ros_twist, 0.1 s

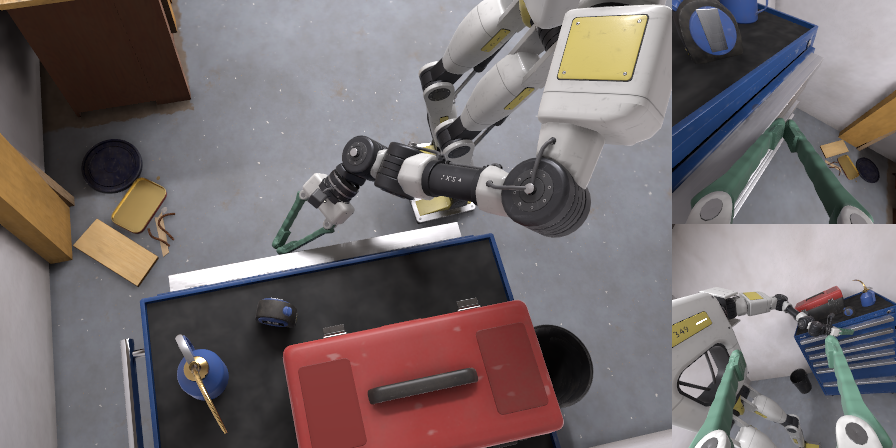R 476 -119 446, -32 94 -10, 91 27 -31, 124. L 616 469 67, 74 35 -58, 43 -90 0, 0. Camera 633 893 1256, -10 -35 -93, -98 20 3

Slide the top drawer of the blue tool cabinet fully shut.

right_twist: {linear: {x: 0.000, y: -0.001, z: 0.000}, angular: {x: 0.00, y: 0.00, z: 0.00}}
right_gripper: {position: 0.124}
left_twist: {linear: {x: -0.002, y: 0.051, z: 0.000}, angular: {x: 0.00, y: 0.00, z: 0.00}}
left_gripper: {position: 0.000}
